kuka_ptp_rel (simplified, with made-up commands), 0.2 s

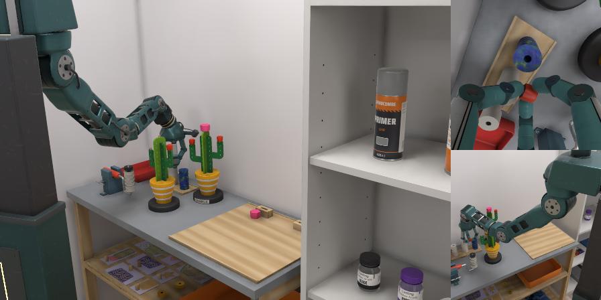R joints 1 40 63 -17 -67 -153, 654 -44 105, 0 0 -100, -90 44 0, 15, tips 0 -12 149, 16 9 152, -15 9 151. Torso joints 714. Base. Camera -993 -877 724, 89 34 -30, 35 -94 -3

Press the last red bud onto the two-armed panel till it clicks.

GRIP(0.0)
